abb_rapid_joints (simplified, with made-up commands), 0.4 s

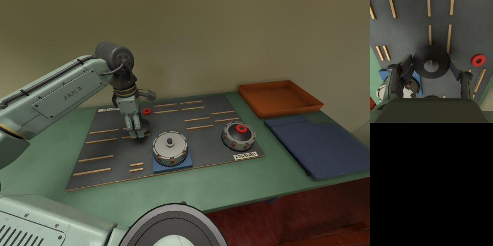R joints -73 105 72 115 -111 -100 -133, 627 92 929, 1 0 -100, 100 -4 1, 84. Torso joints 581. Base. Camera 236 -15 1313, 69 -13 -71, -18 -98 0
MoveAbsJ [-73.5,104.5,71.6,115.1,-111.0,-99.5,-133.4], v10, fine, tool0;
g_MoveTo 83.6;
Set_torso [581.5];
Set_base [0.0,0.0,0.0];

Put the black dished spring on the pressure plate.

MoveAbsJ [-72.8,108.4,63.0,122.9,-120.7,-100.9,-138.9], v300, fine, tool0;
g_MoveTo 77.9;
Set_base [-0.1,0.0,0.0];
